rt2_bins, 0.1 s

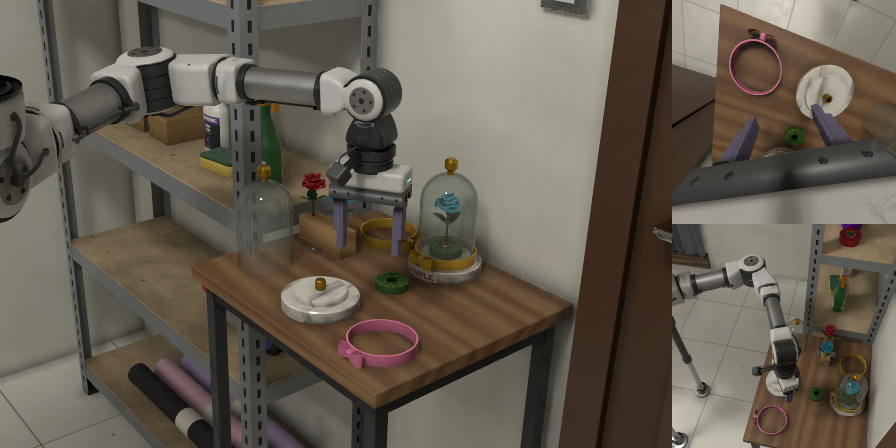R 744 -121 934, 0 0 -100, -57 82 0, 74. Base. Camera 11 -1079 1492, 53 75 -40, 82 -57 1

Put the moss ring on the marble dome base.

0 141 137 118 128 128 128 83 128 128 128
